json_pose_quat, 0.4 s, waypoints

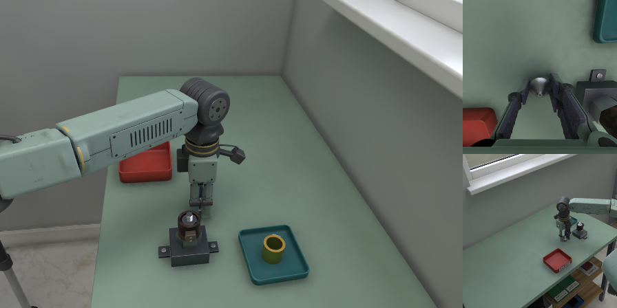R 717 -77 21, 0 0 -100, 7 -100 0, 36. Camera 694 -641 573, 12 80 -59, 99 -8 8
{"arm": {"position": [0.717, -0.077, 0.021], "rotation": [0.000, 0.999, 0.035, -0.002], "gripper": 0.036}}

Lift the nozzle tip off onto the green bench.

{"arm": {"position": [0.717, -0.077, 0.019], "rotation": [0.002, 0.999, 0.035, -0.001], "gripper": 0.066}}
